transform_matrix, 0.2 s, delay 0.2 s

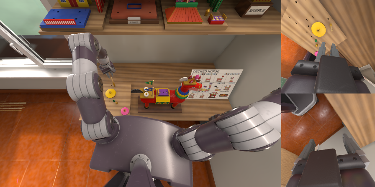R 218 -424 212, 2 -1 -100, 93 -36 2, 94. L 484 341 255, 0 -1 -100, 73 -69 0, 21. Base. Camera 5 10 962, 45 8 -89, 17 -99 0
right matrix: 0.359 0.933 0.017 0.218 0.933 -0.359 -0.009 -0.424 -0.002 0.019 -1.000 0.212; gripper: 0.094
left matrix: 0.687 0.727 0.001 0.484 0.727 -0.687 -0.005 0.341 -0.004 0.004 -1.000 0.255; gripper: 0.021
base: 0.000 0.000 0.000

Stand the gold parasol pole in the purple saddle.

right matrix: 0.359 0.933 0.016 0.218 0.933 -0.359 -0.008 -0.424 -0.002 0.018 -1.000 0.211
left matrix: 0.767 0.642 0.006 0.516 0.642 -0.767 0.002 0.362 0.005 0.002 -1.000 0.214
